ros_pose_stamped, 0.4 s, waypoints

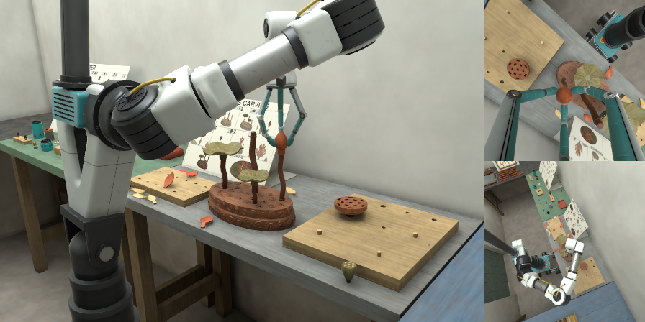R 500 -116 229, -1 0 -100, -24 97 0, 30, tips 0 -22 198, 19 11 198, -18 10 198. Base. Camera -327 -885 543, 63 71 -31, 74 -67 -4
pose: {position: {x: 0.4998, y: -0.1159, z: 0.2295}, orientation: {x: 0.122, y: -0.993, z: 0.002, w: 0.005}}
gripper: {position: 0.0296}
thumb: {thumb_x: 0.0000, thumb_y: -0.0221, thumb_z: 0.1984}
index: {index_x: 0.0188, index_y: 0.0105, index_z: 0.1984}
middle: {middle_x: -0.0176, middle_y: 0.0096, middle_z: 0.1984}
base: {forward: 0.0000, left: 0.0000, turn_left: 0.000}

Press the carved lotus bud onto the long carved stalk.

pose: {position: {x: 0.5000, y: -0.1170, z: 0.2315}, orientation: {x: 0.122, y: -0.993, z: 0.003, w: 0.007}}
gripper: {position: 0.0322}
thumb: {thumb_x: 0.0000, thumb_y: -0.0232, thumb_z: 0.1984}
index: {index_x: 0.0201, index_y: 0.0118, index_z: 0.1986}
middle: {middle_x: -0.0190, middle_y: 0.0109, middle_z: 0.1983}
base: {forward: -0.0001, left: 0.0000, turn_left: 0.000}
